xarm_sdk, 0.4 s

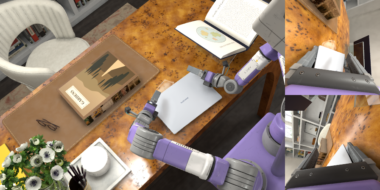R 570 -184 65, 97 13 -18, -8 -54 -84, 94. L 598 77 67, 49 -76 -43, -13 -55 82, 94. Camera -151 508 1458, 49 -25 -84, -66 -73 -17
right.set_servo_cartesian([570.4, -183.7, 65.3, -102.1, -31.0, -75.8])
right.set_gripper_position(850)
left.set_servo_cartesian([597.8, 77.4, 67.2, 117.7, -21.6, 21.6])
left.set_gripper_position(850)

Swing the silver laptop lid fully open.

right.set_servo_cartesian([569.1, -181.0, 66.4, -98.7, -23.3, -75.3])
left.set_servo_cartesian([587.4, 56.6, 69.8, 109.4, -27.1, 19.5])
